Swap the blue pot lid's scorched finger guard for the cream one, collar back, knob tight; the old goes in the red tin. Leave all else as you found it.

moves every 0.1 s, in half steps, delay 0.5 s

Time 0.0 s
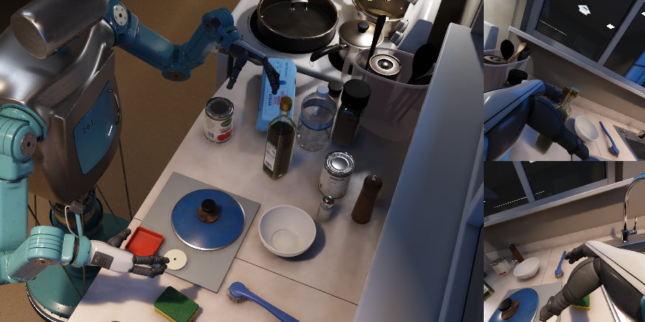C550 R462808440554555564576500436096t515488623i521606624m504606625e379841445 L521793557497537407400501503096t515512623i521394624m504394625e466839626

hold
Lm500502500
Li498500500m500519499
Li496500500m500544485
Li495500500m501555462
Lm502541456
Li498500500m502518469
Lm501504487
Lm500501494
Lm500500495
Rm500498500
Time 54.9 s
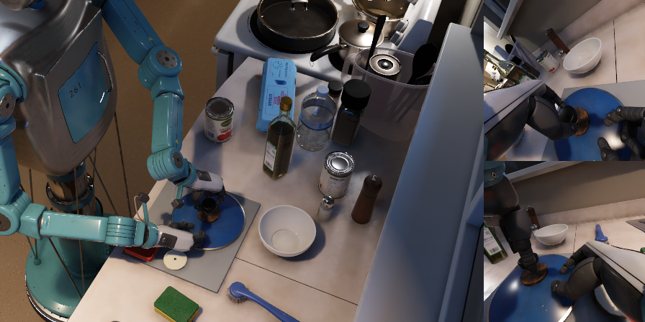C550 R488852481541563566585500447009t518529624i516564624m507544573e376824471 L496842495500600500408500461020t516476624i514425626m506457572e461781556

Lt494490499i507509499
Lt502490500i498509499
Lt506491500i494509499
Lt507494500i495506499
Lt507496500i495504499
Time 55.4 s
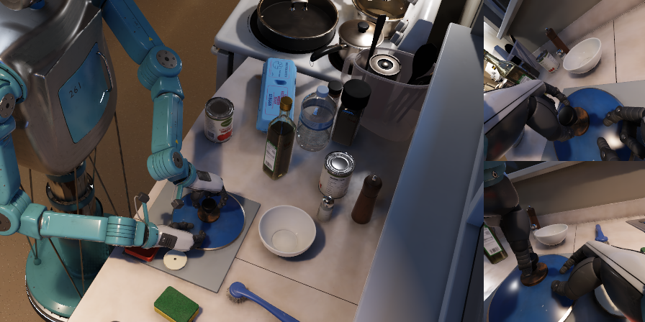C550 R488852481541562566585500447009t518529624i516564624m507544573e376824471 L496841495500600500408500461022t501478625i529425626m506457572e461781556

Lt508497500i494503499
Lt510498500i492503499
Lt512498499i491502498
Lt513497498i490503498
Lt513495498i490504498
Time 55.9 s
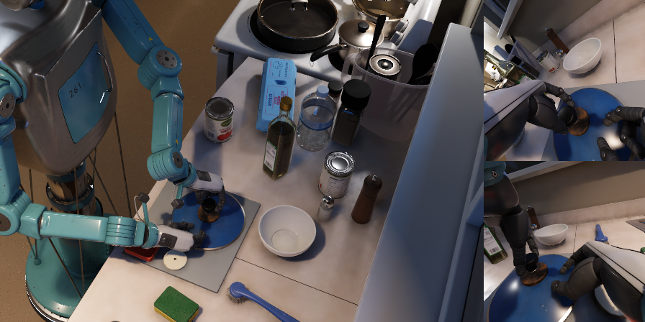C550 R488852481541562566585500447009t518529624i516564624m507544573e376824472 L496841495500600500408500461007t496467624i534435626m506457572e461781556

Lt512494498i491506499
Lt511492498i494507499
Lt506500500i496499500
Lt503503500i498497500
Lt502505500i499496500
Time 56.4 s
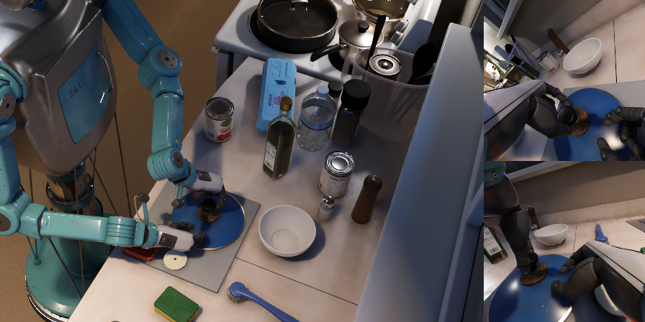C550 R488852481541562566585500447009t518529624i516564624m507544573e376824471 L496842495500600500408500461016t505474624i524428625m506457572e461781556

Lt496504500i504497500
Lt487500500i512500500
Lt480494500i519506500
Lt480490499i518510500
Lt489490499i511510500
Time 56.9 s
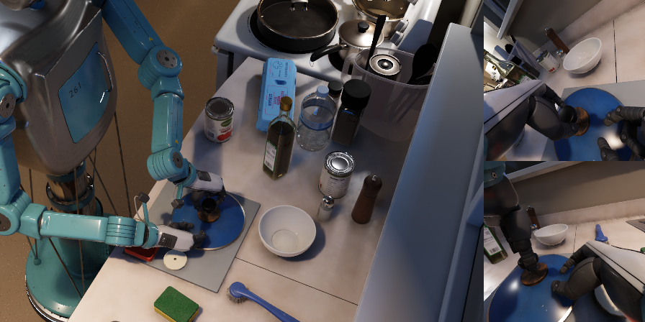C550 R488852481541563566585500447009t518529624i516564624m507544573e376824471 L496842495500600500408500461021t516477624i514424625m506457572e461781556

Lt499490500i501509500
Lt506490501i495509499
Lt507491500i494508498
Lt507495501i496505499
Lt507496500i495504499
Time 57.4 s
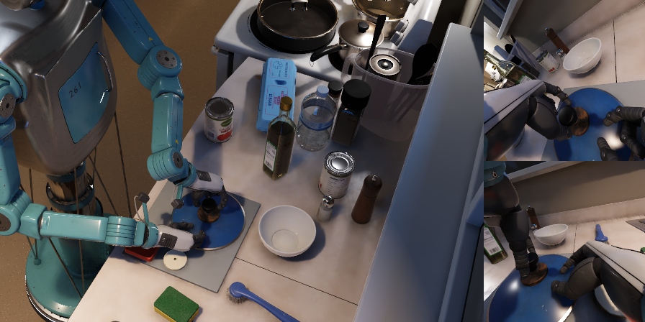C550 R488852481541562566585500447009t518529624i516564624m507544573e376824471 L496842495500600500408500461019t498475624i533427626m506457572e461781556

Lt508497500
Lt509497500i494503499
Lt510497499i493503498
Lt511497499i493503498
Lt510496499i493504498
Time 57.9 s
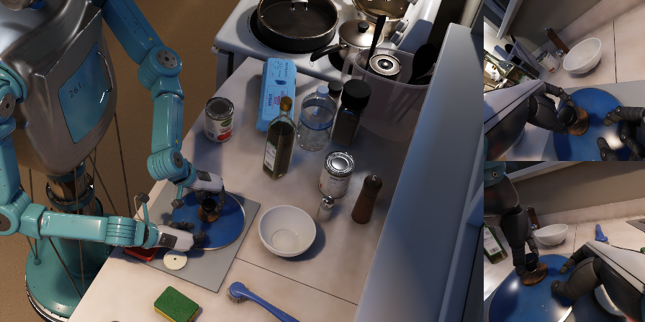C550 R488852481541562566585500447009t518529624i516564624m507544573e376824472 L496841495500600500408500461006t496467624i533435626m506457572e461781556

Lt509495499i494505499
hold
Lt501502500i499498500
Lt499505500i501496500
Lt498504500i503497500
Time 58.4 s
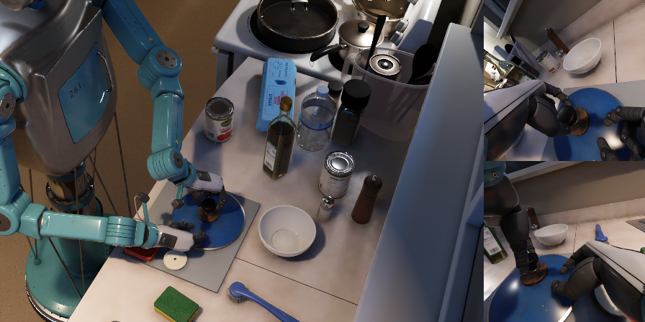C550 R488852481541562566585500447009t518529624i516564624m507544573e376824472 L496842495500600500408500461014t502472624i527429626m506457572e461781556

Lt494500500i507500500
Lt490496500i510504500
Lt488492499i511507500
Lt492492499i507507500
Lt499492499i501507499
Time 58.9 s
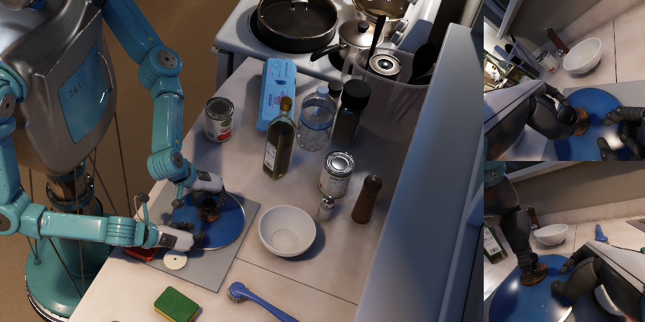C550 R488852481541562566585500447009t518529624i516564624m507544573e376824471 L496842495500600500408500461020t507476624i523425626m506457572e461781556

Lt505491500i496508499
Lt507491500i494509498
Lt507495501i495506499
hold
Li496505499
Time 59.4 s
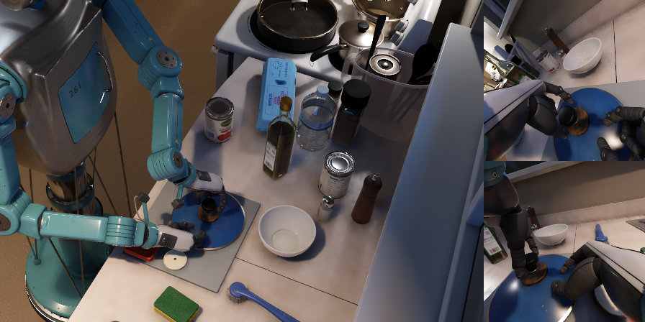C550 R488852481541562566585500447009t518529624i516564624m507544573e376824472 L496841495500600500408500461014t493472624i536430626m506457572e461781556

Lt507496500
Li496505499
Lt507496500
Li496504499
hold
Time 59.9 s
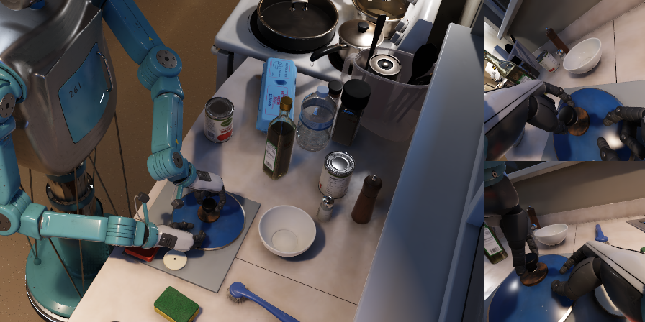C550 R488852481541562566585500447009t518529624i516564624m507544573e376824472 L496841495500600500408500461007t496467624i533434625m506457572e461781556

Lt507495500
Lt504495500
Lt500499500i500501499
Lt497503500i503497500
Lt498504500i503496500
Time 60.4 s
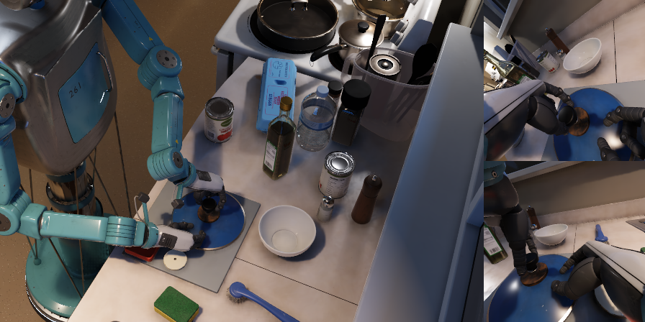C550 R488852481541562566585500447009t518529624i516564624m507544573e376824472 L496841495500600500408500461009t497469624i532433626m506457572e461781556

Lt503506500i497494500
Lt511508500i490493500
Lt516507500i484493500
Lt501500500i499500500
Lt499500500i500501500m500500501
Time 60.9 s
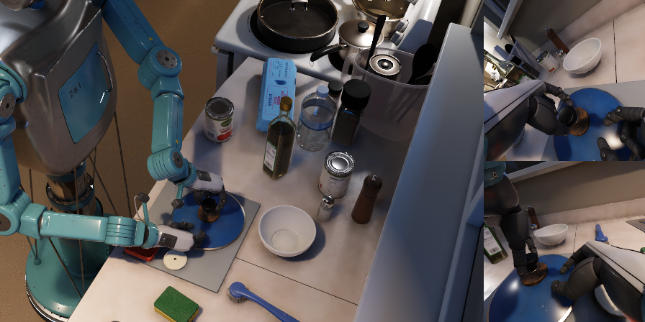C550 R488852481541562566585500447009t518529624i516564624m507544573e376824472 L496841495500600500408500461011t497470624i532431625m506457572e461781556

Lt506504500i495501500m500500502
Lt510506500m500500502
hold
Lt503500500i497502500
L504500502500504500500
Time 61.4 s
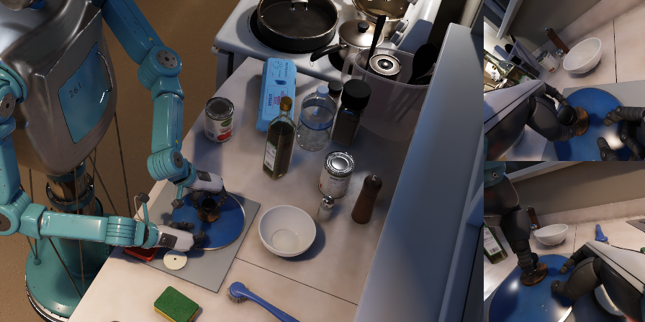C550 R488852481541562566585500447009t518529624i516564624m507544573e376824472 L496842495500600500408500461024t508479625i521422626m506457572e461781556

L506500502500516500500
L506502502500548500500
L504502500500580500500
L502502502500594502500e565498589
L500500502500598502500
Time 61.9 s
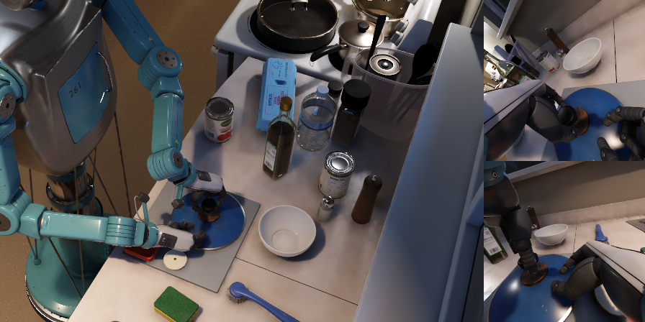C550 R488852481541562566585500447009t518529624i516564624m507544573e376824472 L496842495500600500408500461028t514483625i516423626m506457574e461781556

L500500500498598502500
L500502500498598502500e542480571
L502502500498598502500
L502500500500596502500
L502498500498588502500
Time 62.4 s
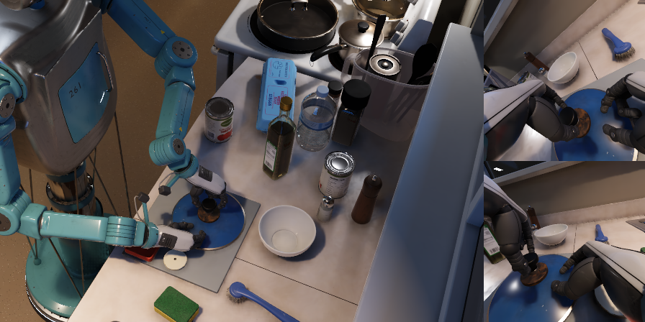C550 R488852481541563566585500447009t518529624i516564624m507544573e376824471 L496842495500600501402500520025t515481625i515425626m506457574e475782575

L504500500498580502500
L504498498498574500500e505478492
L504498498498570500500
L504498498498568500500
L502502498500568502500
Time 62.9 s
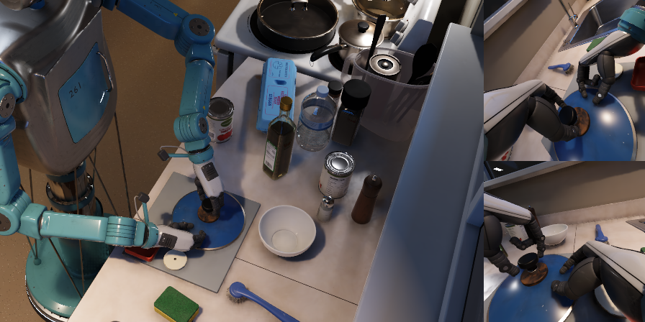C550 R488852481541562566585500447009t518529624i516564624m507544573e376824471 L496842495500600501446499584025t515481625i515425626m506457574e482777587

L502502498500568500500
L500502498500568500500
L498500500500550500500
hold
hold
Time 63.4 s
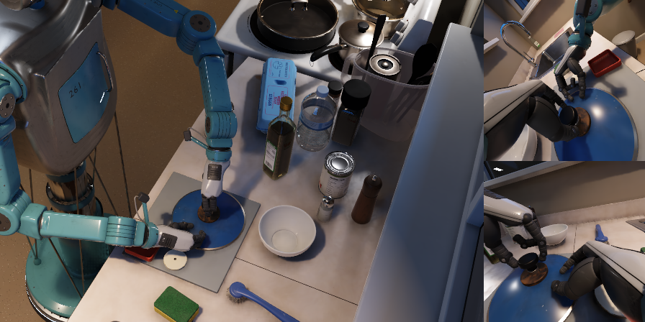C550 R488852481541562566585500447009t518529624i516564624m507544573e376824472 L496842495500600500511500599025t515481625i515425626m506457574e482775585

hold
L502502498500500500500
hold
Lt500495500i500505500
Lt500494500i500506500
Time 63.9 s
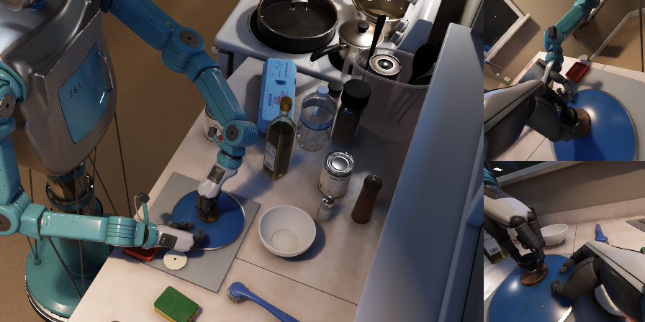C550 R488852481541562566585500447009t518529624i516564624m507544573e376824472 L496841495499600500555500584025t515481625i515425626m506457574e475777571

L502500500t500499500i500506500
Lt500495499i500505499
Lt501489497i501510497m500500498
Lt502483496i502516496m500500497
L502502500500492500500t502483496i502516496m500500497
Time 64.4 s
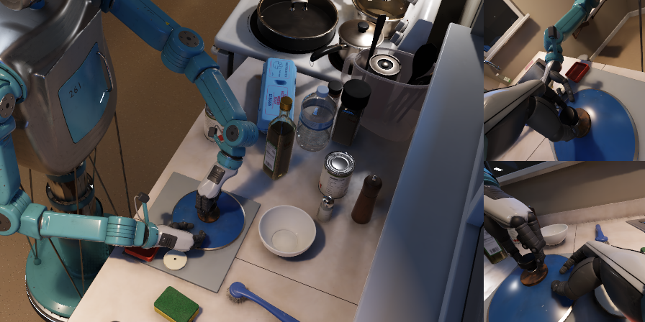C550 R488852481541562566585500447009t518529624i516564624m507544573e376824472 L496842495499600500555500584024t515481625i515426626m506457574e475777570

L504500500500466500500i502516496m500500497e528498552
L504500500500444500500m500500497
L502500502500434500500t501483496m500500497
L502500500500432500500m500500497
L500502500500432500500
L500502502500434500500m500500497e512488525
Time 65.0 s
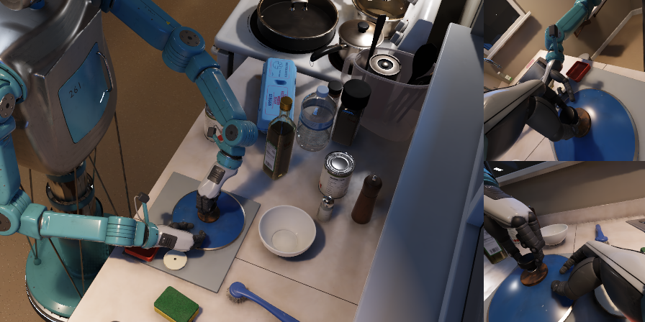C550 R488852481541562566585500447009t518529624i516564624m507544573e376824472 L496842495500600500550500586020t515478624i516429625m506457571e475777571

L498502500500432502500e498524520
L500502500500428502500m500500497e489542511
L502500500500422500500
L502502498500410500500
L502502498500402500500t502484497m500499499
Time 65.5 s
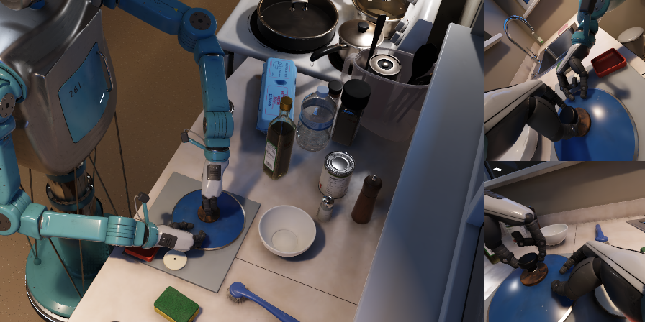C550 R488852481541562566585500447009t518529624i516564624m507544573e376824472 L496842495500600501487499599020t515478624i516429625m506456566e484772587

L502502500500400498500
L500502500502400498500e458516427
L500502498502398500500
L500502498502400500500e444494408
L500502500502402500500
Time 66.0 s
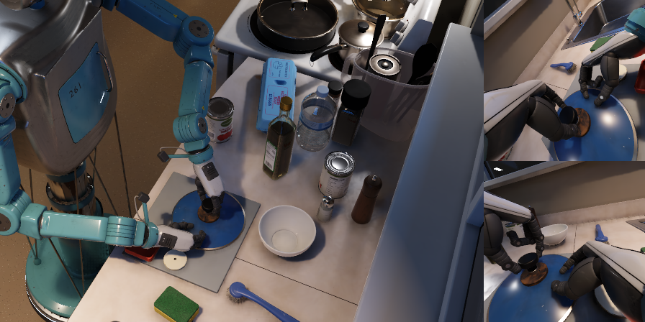C550 R488852481541563566585500447009t518529624i516564624m507544573e376824472 L496842495499600500429499570020t515478624i515429625m506456563e481780586

L500500500502422500500
L498498500502458500500
L498496500
hold
hold
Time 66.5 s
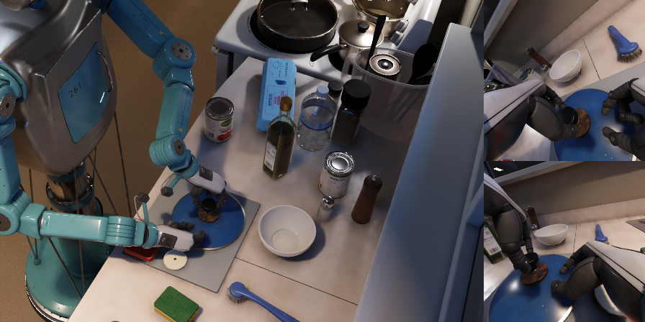C550 R488852481541563566585500447009t518529624i516564624m507544573e376824472 L497841495500600499401500487021t514478624i515430625m506455563e470783567

hold
R498500502t497495500i499505501 L502488500500504502500
R498486502t497489501i499512502m500500501 L502472500500512502500
R500474502t498482501i499519501 L502460502500522500500e536480527
R502468502t499482500i499518500m500500501 L500456506500530500500e547470536
R502472504498500500500 L503460516500536500500e552474550
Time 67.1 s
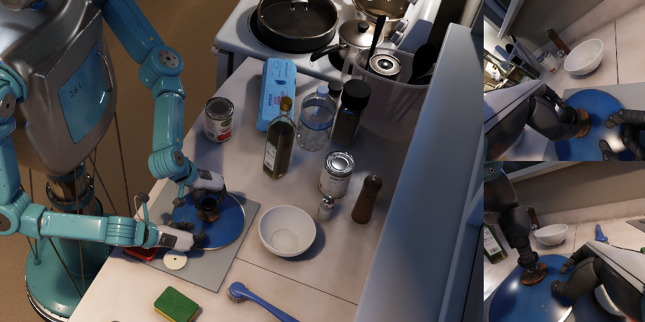C550 R488852481541562566585500447009t518529624i516564624m507544573e376824472 L496841495500600500408500461021t515478625i515430625m506455563e462781557

R502478506496502502500 L506470530500538502500
R503482510493504507500i500502500 L510480543500538502500
R503488510487508511500 L512486551500536500500
R503490512483508513500 L513490555500536500500
R505492512483508513500e519504516 L513490557500538502500
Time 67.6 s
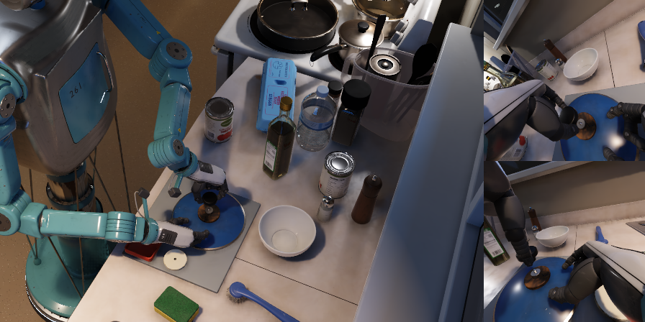C550 R488847481540563566585501448035t515513625i515582626m507544574e376824472 L497833495500600500403500475021t515478625i515430625m506455563e469777562

R505492512483510513500e520500502 L513492557500538502500
R505494514483510513500e522496494 L515492555500536500500
R505494514483508513500e523494492 L513492555502536500500
R505494514483508513500e528496500 L512492553502536502500e509494582
R505494514483510513500e530496500 L510494543500528502500e504496568
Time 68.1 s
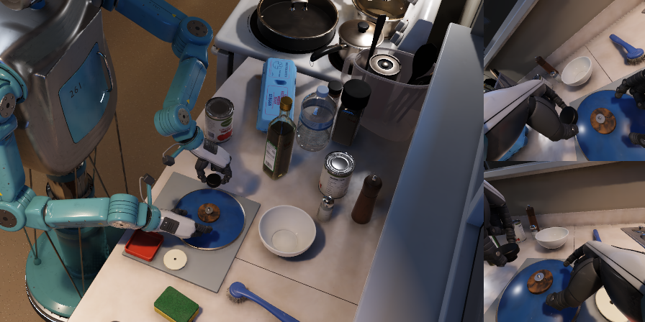C550 R488843483538572558583502444044t515506624i515587626m507544574e379825476 L499827507500600500400500509021t515478625i515430625m506455563e481775582

R505492514483510513500e534494495 L506496530498520500500
R505494512483508513500e534494499 L503496516500512500500
R505494512485508513500e536492499
R505496512487508511500e536492497
R505496510489506509500e530492496
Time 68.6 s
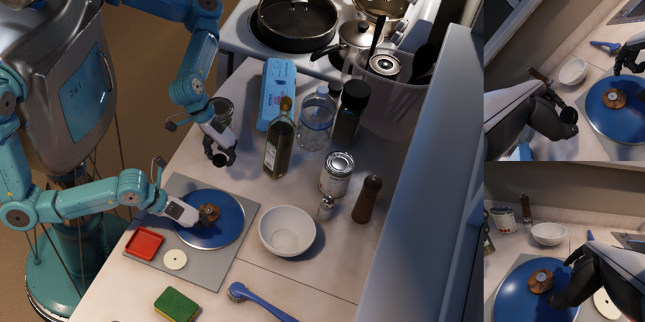C550 R490842486533585541577502436044t515506624i515587626m507544574e386824476 L503825523500600500411500545021t515478625i515430625m506455563e487773609

R502498506493504507500e518494499
R500498502
hold
hold
R513506515e514496497
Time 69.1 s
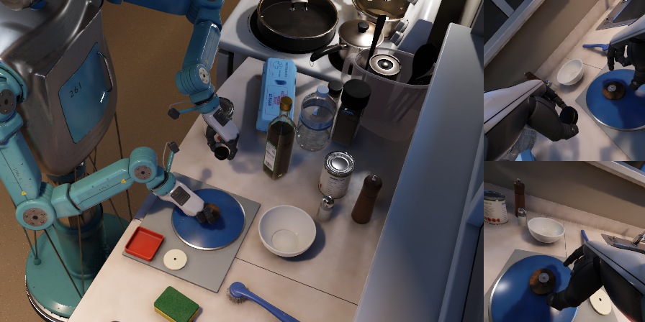C550 R491841489526592528571501430044t515506624i515587626m507544574e394823475 L503824526500600500414500551021t515478625i515430625m506455563e487772612

R526514528e526490494
R526524526500498498500e523488488
R517532517e511492483
R507536507e501498490
R502532502e496502498
